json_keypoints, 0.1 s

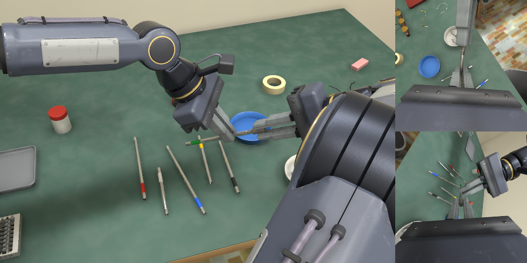R 629 -140 169, 0 85 -53, 24 52 82, 11. L 628 -75 138, 18 -51 -84, -98 -9 -15, 7. Camera 131 -233 655, 65 29 -70, 38 -92 -2
{"right": {"points": [629.1, -241.6, 233.1, 625.7, -147.9, 156.7, 633.1, -132.1, 181.9]}, "left": {"points": [607.0, -13.6, 238.8, 614.9, -76.6, 136.1, 641.1, -74.2, 140.1]}}

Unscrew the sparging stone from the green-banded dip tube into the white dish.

{"right": {"points": [629.9, -243.4, 233.2, 633.1, -146.3, 162.0, 626.9, -136.3, 178.1]}, "left": {"points": [606.8, -13.4, 238.4, 617.8, -75.8, 136.0, 637.5, -74.0, 138.9]}}
